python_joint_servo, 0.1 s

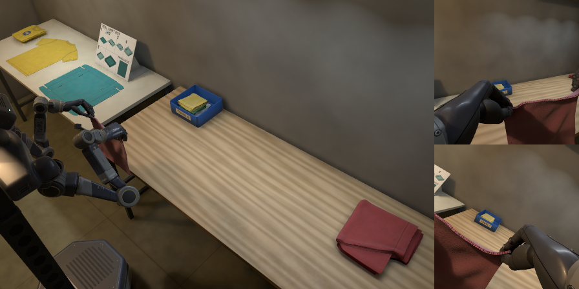R joints 38 63 -49 132 35 -104 54, 454 -129 1123, 37 17 -91, 93 -1 37, 0, tips 16 38 125, 22 51 126, 5 50 125, -13 47 122, -28 49 109. L joints 34 34 -22 129 50 -89 33, 455 118 1123, 28 -64 -71, -93 1 -37, 0, tips 15 -42 125, 20 -54 127, 3 -53 127, -12 -47 122, -28 -49 109. Torso joints 574. Base. Camera -145 -1403 2305, 50 52 -69, 68 -73 -6
right.servo_j([0.660, 1.106, -0.856, 2.308, 0.603, -1.821, 0.939])
right.gripper.move(0.000)
right.move_thumb(0.016, 0.038, 0.125)
right.move_index(0.022, 0.051, 0.126)
right.move_middle(0.005, 0.050, 0.125)
right.move_ring(-0.013, 0.047, 0.122)
right.move_little(-0.028, 0.049, 0.109)
left.servo_j([0.594, 0.592, -0.383, 2.258, 0.872, -1.551, 0.572])
left.gripper.move(0.000)
left.move_thumb(0.015, -0.042, 0.125)
left.move_index(0.020, -0.054, 0.127)
left.move_middle(0.003, -0.053, 0.127)
left.move_ring(-0.012, -0.047, 0.122)
left.move_little(-0.028, -0.049, 0.109)
torso.move(0.574)
base.move(0.000, 0.000, 0.000)

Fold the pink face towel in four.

right.move_thumb(0.019, 0.073, 0.108)
right.move_index(0.019, 0.031, 0.117)
right.move_middle(0.005, 0.041, 0.121)
left.move_thumb(0.019, -0.075, 0.109)
left.move_index(0.019, -0.033, 0.117)
left.move_middle(0.005, -0.042, 0.121)
